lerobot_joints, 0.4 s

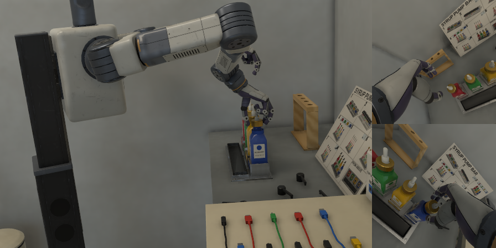R joints 104 30 -121 109 53 -67 103, 564 -114 194, -1 -1 -100, 98 -18 0, 47, tips 15 16 124, 24 77 126, 7 78 126, -10 40 64, -22 39 57. L joints 90 37 -82 86 73 -65 29, 667 135 323, 0 0 -100, -92 39 0, 49, tips 16 -15 124, 24 -79 125, 6 -79 126, -10 -41 66, -21 -39 60. Torso joints 730. Base. Camera -142 -1372 587, 32 91 -26, 93 -36 -9
{"right_j1.pos": 103.7, "right_j2.pos": 29.9, "right_j3.pos": -121.2, "right_j4.pos": 109.2, "right_j5.pos": 53.4, "right_j6.pos": -66.9, "right_j7.pos": 103.1, "right_grip.pos": 49, "right_thumb_x.pos": 14.6, "right_thumb_y.pos": 15.7, "right_thumb_z.pos": 124.4, "right_index_x.pos": 24.2, "right_index_y.pos": 77.2, "right_index_z.pos": 125.7, "right_middle_x.pos": 6.7, "right_middle_y.pos": 77.8, "right_middle_z.pos": 125.6, "right_ring_x.pos": -9.7, "right_ring_y.pos": 39.7, "right_ring_z.pos": 64.4, "right_little_x.pos": -21.8, "right_little_y.pos": 39.3, "right_little_z.pos": 56.6, "left_j1.pos": 90.5, "left_j2.pos": 37.0, "left_j3.pos": -82.5, "left_j4.pos": 85.9, "left_j5.pos": 72.7, "left_j6.pos": -64.9, "left_j7.pos": 28.9, "left_grip.pos": 51, "left_thumb_x.pos": 15.5, "left_thumb_y.pos": -14.8, "left_thumb_z.pos": 124.3, "left_index_x.pos": 23.8, "left_index_y.pos": -79.3, "left_index_z.pos": 125.1, "left_middle_x.pos": 5.9, "left_middle_y.pos": -78.9, "left_middle_z.pos": 125.5, "left_ring_x.pos": -10.1, "left_ring_y.pos": -40.5, "left_ring_z.pos": 66.4, "left_little_x.pos": -21.5, "left_little_y.pos": -38.8, "left_little_z.pos": 59.8, "t1.pos": 729.6, "forward.pos": 0.0, "left.pos": 0.0, "turn_left.pos": 0.0}

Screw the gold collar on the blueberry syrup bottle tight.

{"right_j1.pos": 108.2, "right_j2.pos": 37.4, "right_j3.pos": -128.2, "right_j4.pos": 107.7, "right_j5.pos": 60.6, "right_j6.pos": -34.4, "right_j7.pos": 59.7, "right_grip.pos": 48, "right_thumb_x.pos": 14.7, "right_thumb_y.pos": 15.7, "right_thumb_z.pos": 124.4, "right_index_x.pos": 24.2, "right_index_y.pos": 77.0, "right_index_z.pos": 125.7, "right_middle_x.pos": 6.7, "right_middle_y.pos": 78.2, "right_middle_z.pos": 125.5, "right_ring_x.pos": -9.7, "right_ring_y.pos": 39.7, "right_ring_z.pos": 66.4, "right_little_x.pos": -20.8, "right_little_y.pos": 39.3, "right_little_z.pos": 58.6, "left_j1.pos": 90.5, "left_j2.pos": 37.0, "left_j3.pos": -82.5, "left_j4.pos": 85.8, "left_j5.pos": 72.8, "left_j6.pos": -64.9, "left_j7.pos": 28.8, "left_grip.pos": 51, "left_thumb_x.pos": 15.4, "left_thumb_y.pos": -14.9, "left_thumb_z.pos": 124.3, "left_index_x.pos": 23.8, "left_index_y.pos": -79.1, "left_index_z.pos": 125.1, "left_middle_x.pos": 5.9, "left_middle_y.pos": -78.8, "left_middle_z.pos": 125.5, "left_ring_x.pos": -10.1, "left_ring_y.pos": -40.6, "left_ring_z.pos": 65.9, "left_little_x.pos": -21.4, "left_little_y.pos": -38.8, "left_little_z.pos": 59.6, "t1.pos": 729.3, "forward.pos": 0.0, "left.pos": 0.1, "turn_left.pos": 0.0}
